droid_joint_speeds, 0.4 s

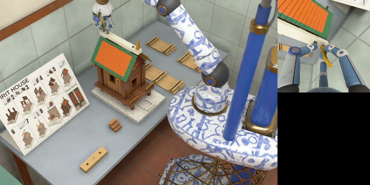R joints 9 38 -3 59 -2 76 8, 635 -133 385, 10 -10 -99, 94 -32 13, 17, tips 0 -28 147, 10 4 148, -10 4 148. Torso joints 573. Base. Camera -82 1146 1408, 27 -65 -71, -92 -39 0

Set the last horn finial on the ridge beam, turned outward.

[-0.01, 0.00, 0.00, 0.06, 0.00, -0.06, 0.01, 0.99, 0.000, 0.000, 0.000, 0.000, 0.000, 0.000, 0.000, 0.000, 0.000, 0.000, 0.000, 0.000, 0.000]
